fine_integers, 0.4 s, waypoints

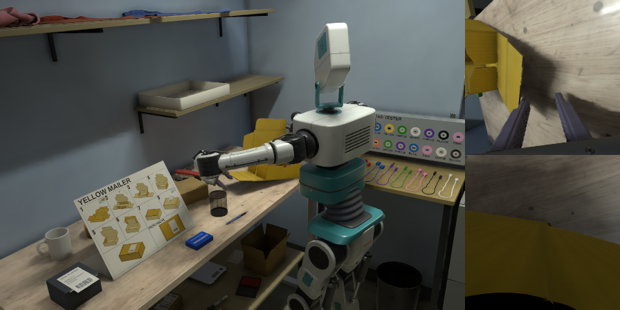R 447 -198 36, 4 21 -98, -15 -97 -21, 9. L 502 188 54, 18 -67 -72, -19 69 -70, 46. Base. Camera -863 1316 850, 71 -61 -35, -66 -75 -5
44702,-19815,3633,-29204,2286,-323,893,50211,18838,5435,-3720,27968,-11376,4565,0,0,0

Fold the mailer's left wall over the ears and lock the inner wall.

44834,-19385,3671,-30662,2437,-125,24,50200,17281,7054,-1743,29304,-10050,4570,3,-1,0
